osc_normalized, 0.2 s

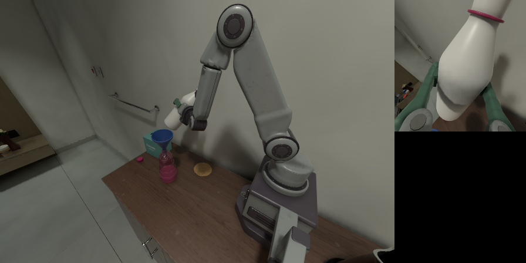R 439 -38 345, 79 -60 -14, -53 -54 -66, 78. Camera 53 388 569, 51 -69 -52, -80 -59 0

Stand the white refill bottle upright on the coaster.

[-0.118, -0.072, -0.231, -0.115, 0.172, -0.084, -0.37]
